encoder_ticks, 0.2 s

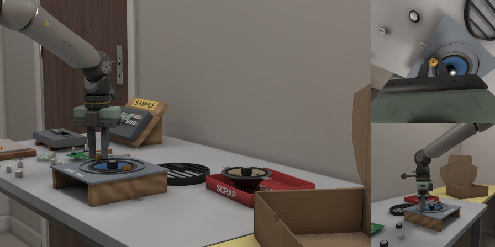R joints -15 6 -1 115 0 59 155, 435 97 79, 0 0 -100, 63 -78 0, 21. Torso joints 361. Camera -320 -1269 408, 60 79 -16, 80 -60 0
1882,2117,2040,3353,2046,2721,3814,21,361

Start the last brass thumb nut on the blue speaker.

1882,2118,2040,3355,2046,2717,3814,31,361
